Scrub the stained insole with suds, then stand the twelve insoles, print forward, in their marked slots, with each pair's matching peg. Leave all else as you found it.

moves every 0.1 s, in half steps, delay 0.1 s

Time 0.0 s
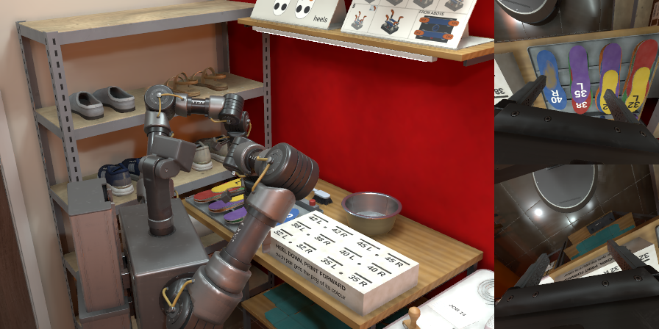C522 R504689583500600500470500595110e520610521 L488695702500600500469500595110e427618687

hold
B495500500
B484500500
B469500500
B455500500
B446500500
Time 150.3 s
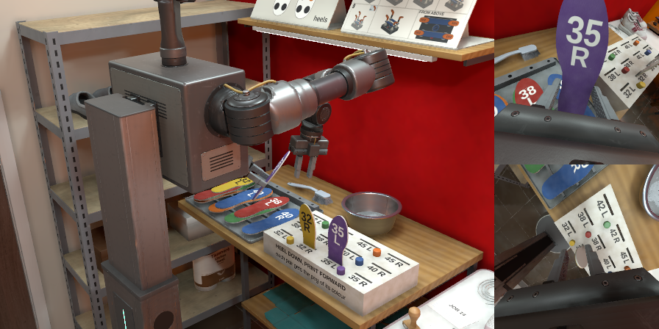C522 R540670646483599500594516531032e578576597 L513695695580558485484498401059e415616732

R489472579498534516500 L522480474504516478500
R490470580496532515500 L517484480502510484500
R489470582496532515500 L511488486501506488500
R489470582498532516500 L505494494500504493500
R490470580498532516500
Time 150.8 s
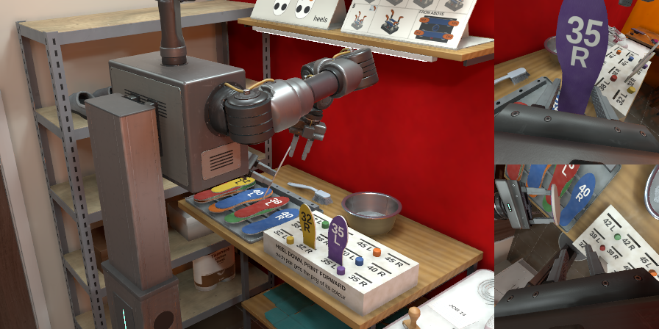C522 R537662667470595504595530501032e570577607 L519690689587543476472505404059e416620731

R493474570498528513500
R493478560499524512500
R494484541500516507500
R495490526501510506500
R498496513500506503500
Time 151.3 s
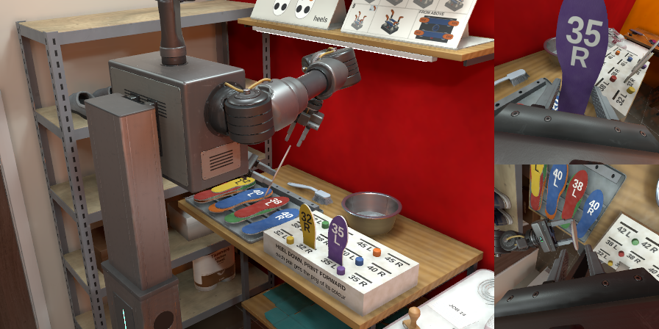C522 R535655685460591510588541478032e561578616 L519690689587542476471505405059e416621731

hold
hold
hold
R498506499
R494514501
R489528504
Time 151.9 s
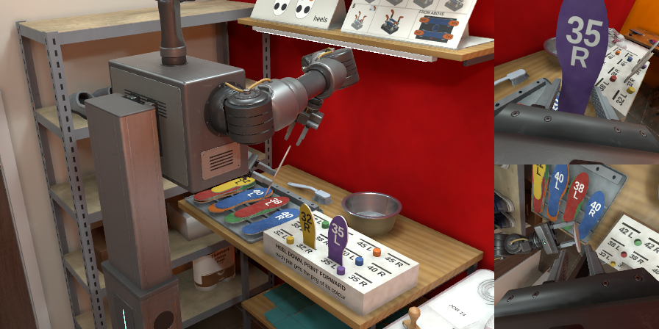C522 R534655686459591511587542476032e560578617 L519690689587542476471505405059e416621731

R485538506
R484542505
R482542504
R486532502
R492520501
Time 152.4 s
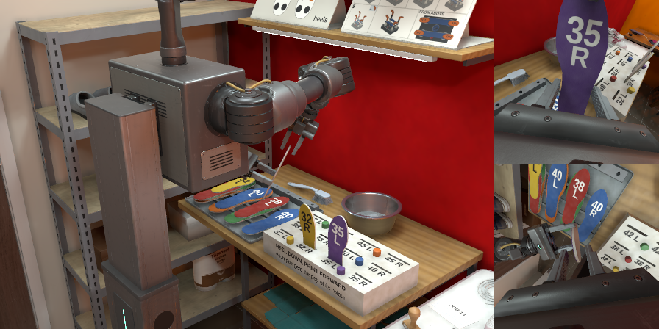C522 R530665688459591511587542476032e558585619 L519690689587542476471505405059e416621731

R496510502
hold
hold
R501498498500500500468
hold
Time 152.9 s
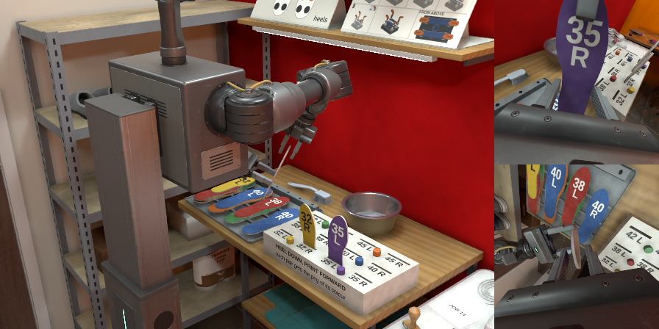C522 R529668688459591511587542476032e557587620 L519690689587542476471505405059e416621731

hold
hold
R500500500
hold
L498500499500500500518
hold
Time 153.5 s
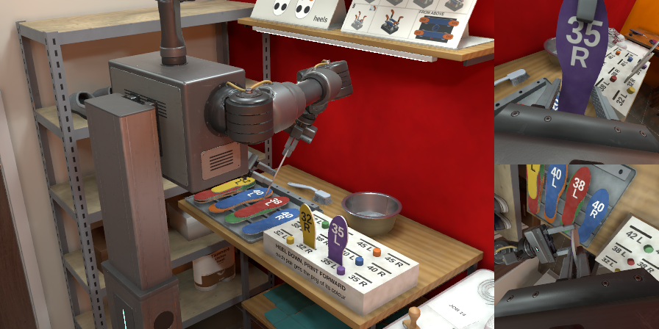C522 R529668688459591511587542476004e557587619 L519690689587542476471505404059e416621731

hold
hold
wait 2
L500498500
L492496504
R500500497 L481492508500498503490
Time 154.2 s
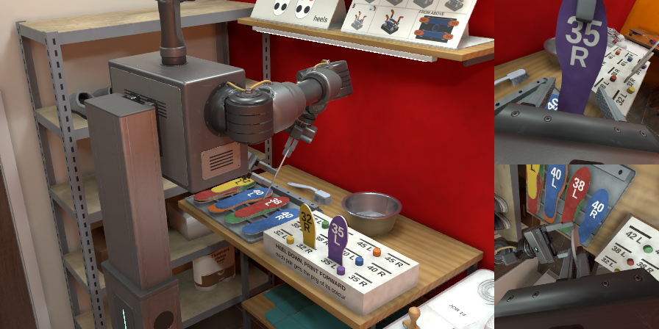C522 R529668688459591511587542476004e557587620 L519690689587542476471505404077e416621731

R504500488501498498500 L471492516500496507500
R512498474501494496500 L466494525496492512500
R525496454502488494500 L466502535495486516500
R533496435502482491500 L469508542496482522500
R542496417501476488500 L472516544494480528500e490466510
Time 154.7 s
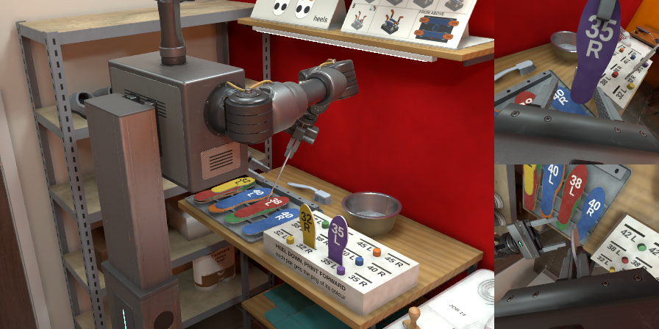C522 R532667683461592510590540480004e562585616 L511689695585549480477501403067e409616732

R546496405501474488500 L477518548493478530500e502464511
R550494400501474488500 L476520549493476530500
R552494397502472487500 L476520549493476530500
R549494397501472486500 L476520549493476530500
R548496399501472486500 L476520549494478531500
